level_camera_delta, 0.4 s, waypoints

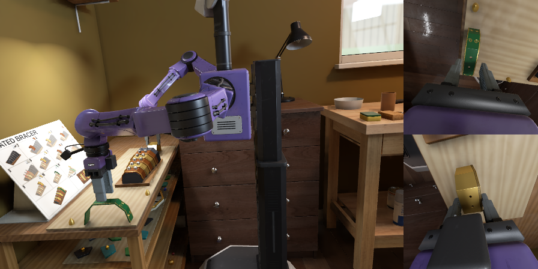R -288 368 1420, 0 100 0, -100 0 4, 50. L -319 343 766, 0 100 0, 6 0 100, 43. Base. Camera 444, -2 24 97, 100 8 0

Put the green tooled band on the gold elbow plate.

R500494499500500500496 L500500500
